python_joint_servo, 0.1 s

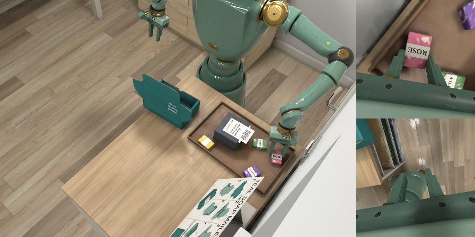R joints 113 57 -101 142 -128 101 55, 369 -204 979, 21 0 -98, 0 -100 0, 36. L joints 41 87 -58 100 78 -58 67, 442 556 823, 34 18 -92, 46 -89 0, 41. Torso joints 289. Base. Camera 1219 616 2061, -43 -34 -84, -64 77 2
right.servo_j([1.968, 0.989, -1.759, 2.482, -2.237, 1.755, 0.953])
right.gripper.move(0.036)
left.servo_j([0.717, 1.519, -1.009, 1.744, 1.366, -1.006, 1.172])
left.gripper.move(0.041)
torso.move(0.289)
base.move(0.000, 0.000, 0.000)

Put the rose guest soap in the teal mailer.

right.servo_j([1.968, 0.990, -1.759, 2.482, -2.237, 1.755, 0.953])
left.servo_j([0.726, 1.533, -1.000, 1.757, 1.388, -1.025, 1.170])
left.gripper.move(0.033)
